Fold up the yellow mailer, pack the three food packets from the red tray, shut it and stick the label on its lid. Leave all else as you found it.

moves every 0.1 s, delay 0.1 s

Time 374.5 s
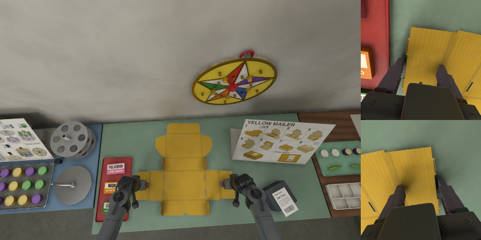C569 R565752256496600500600504502066e575643185 L446752253504600500600496502066e436643181 E500569

R495496499 L505496500
R496491500 L504491500
R495489499 L506489499
R494489500 L506489499
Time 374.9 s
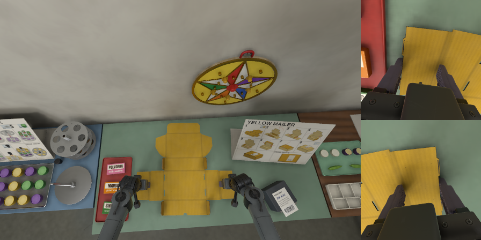C569 R564750256496600500600504502067e575643183 L448750254504600500600496502066e436643180 E500569

R493490500 L507490500
R492490500 L508490500
R490490500 L509490500
R490491499 L509491500
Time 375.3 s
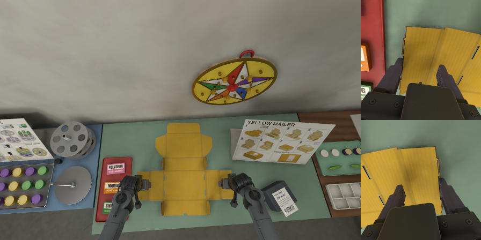C569 R561745256496600500600504502067e574642181 L451745254504600500600496503067e436642178 E500569

R489492499 L510492500
R489493500500500500500 L511493500500501500500
R488494500500500498500 L511494500500501502500
R489495500500500497500 L511495500500500503500
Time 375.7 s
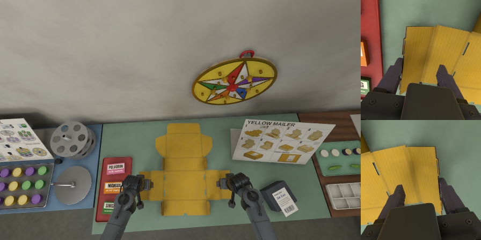C569 R558742256498600500600502502067e575642179 L454742254503600500600497502067e435642177 E500569

R492498499 L507497500500500502500
hold
hold
R498500500500500500460 L501501500500500499460
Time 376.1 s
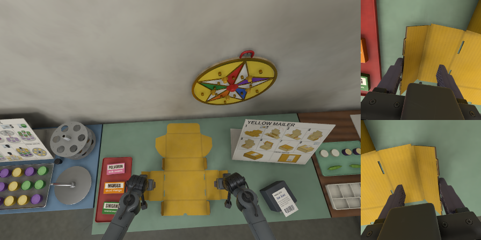C569 R555741256500600500600500502067e576641180 L456741254500600500600500502066e433642178 E500569

R499500500500500500460 L501501500500500500460
R499500500500500501460 L502500500500500500460
hold
R499500500500500500460 L501500499500500499460
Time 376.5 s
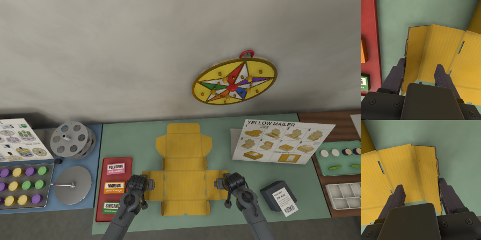C569 R555741256500600500600500502056e576641180 L457741254500600500600500502044e433642178 E500569

R498500500500500500460 L500501499500500499463
R498501500500500500466
hold
R500500500
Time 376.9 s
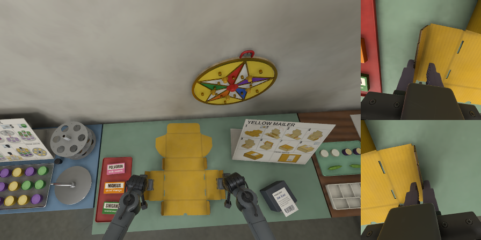C569 R555741256501600500600499502003e576642180 L456741254500600500600500502015e434642178 E500569

hold
R500499500 L501499500
R498491499 L503491500
R496482499 L505482500
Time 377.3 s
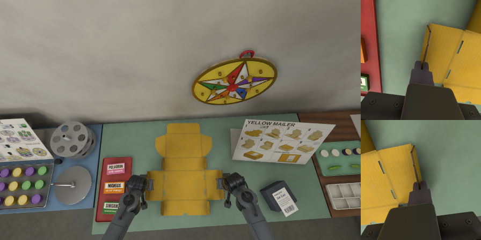C569 R555740256501600500600499502002e576641179 L457740254500600500600500502002e433642177 E500569

R494479499 L507479500
R492479500 L508479501
R488481501 L512480501
R485482500 L514482500
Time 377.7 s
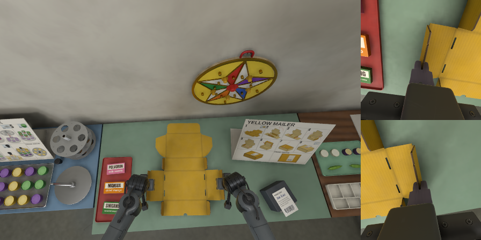C569 R552731256501600500600499502002e576640176 L459731254500600500600500502002e430641176 E500569

R483484500 L516484500
R482486500500500501500 L518486501
R480489500 L520488501
R479492500 L521491501
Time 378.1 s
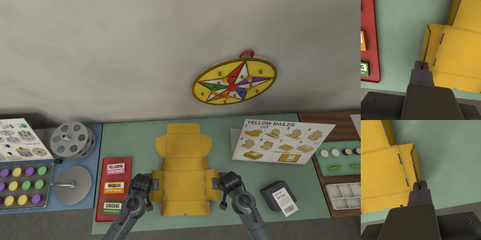C569 R545724255501600500600499502002e577640176 L467724254500600500600500502002e427642178 E500569

R479495499 L522494500
R479497499 L521497501
R487498500 L513499500
R495500500 L505500500
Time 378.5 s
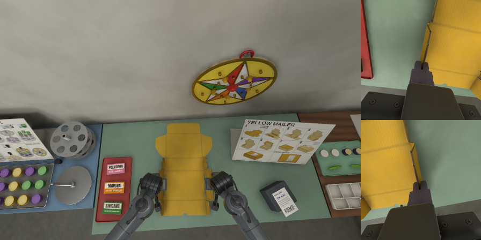C569 R536722255501600500600499502002e579641180 L475722254500600500600500502002e426643183 E500569

hold
L501500500
hold
R500500500500500501540 L499500500500500500540
R507501500500500501540 L493501500500500500540
